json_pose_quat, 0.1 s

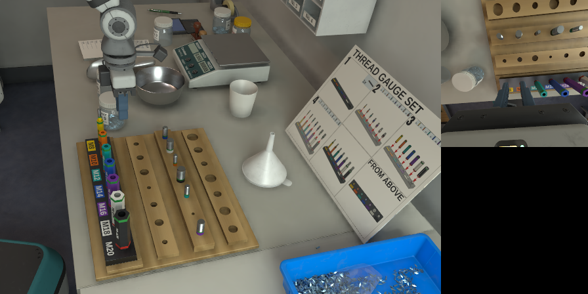R 480 107 153, 0 0 -100, 37 -93 0, 24. Base. Camera 694 -756 782, 2 77 -63, 99 6 10
{"arm": {"position": [0.480, 0.107, 0.153], "rotation": [0.001, -0.982, -0.188, 0.000], "gripper": 0.024}, "base": [0.000, 0.000, 0.000]}

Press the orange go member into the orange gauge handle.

{"arm": {"position": [0.528, 0.096, 0.132]}}
